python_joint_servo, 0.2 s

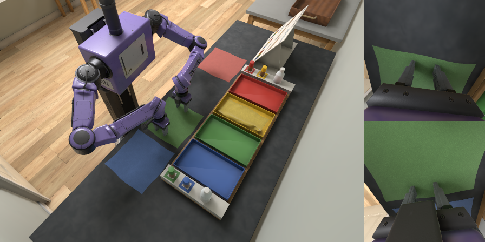R joints 71 59 90 130 -76 -101 19, 367 -174 817, 0 0 -100, 99 -11 0, 45. L joints 59 25 102 111 22 122 123, 387 15 818, 0 0 -100, 99 -11 0, 47. Torso joints 710. Base. Camera 785 -632 1800, -30 48 -83, 87 50 -3
right.servo_j([1.238, 1.032, 1.579, 2.264, -1.332, -1.768, 0.334])
right.gripper.move(0.045)
left.servo_j([1.038, 0.429, 1.788, 1.934, 0.382, 2.123, 2.150])
left.gripper.move(0.047)
torso.move(0.710)
base.move(0.000, 0.000, 0.000)

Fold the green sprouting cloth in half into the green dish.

right.servo_j([1.236, 1.030, 1.577, 2.263, -1.337, -1.765, 0.334])
left.servo_j([1.035, 0.429, 1.788, 1.932, 0.381, 2.119, 2.150])
